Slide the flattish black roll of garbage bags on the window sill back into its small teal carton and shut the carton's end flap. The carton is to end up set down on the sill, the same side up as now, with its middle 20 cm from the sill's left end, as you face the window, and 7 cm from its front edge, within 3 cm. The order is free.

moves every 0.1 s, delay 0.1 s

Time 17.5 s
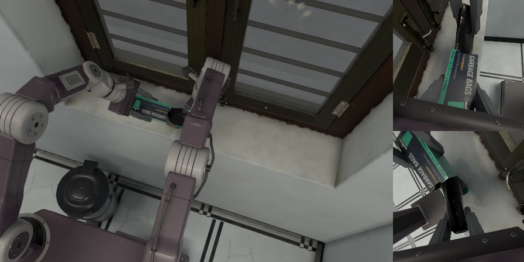C566 R497749366476597496556517581029e496680307 L465751377555584506470526408057e409658324

hold
hold
L499499499
R499499497
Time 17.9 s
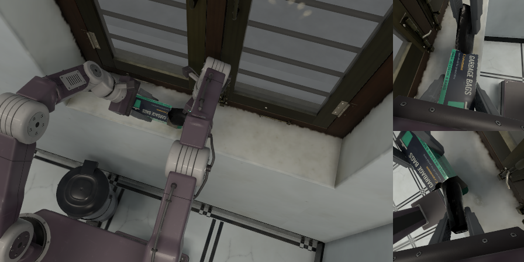C566 R497749366476597496556517581029e496681307 L465752377554584506470526408057e409658324

hold
hold
hold
hold
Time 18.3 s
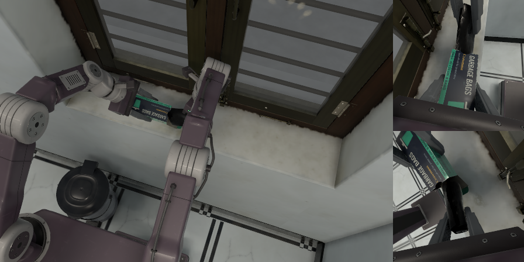C566 R497749366476597496556517581029e496680306 L465752377554584506470526408057e409658324

hold
hold
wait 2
R494491498501498496500 L500499498498501498500
R490482499503496493500 L501499498495502495500
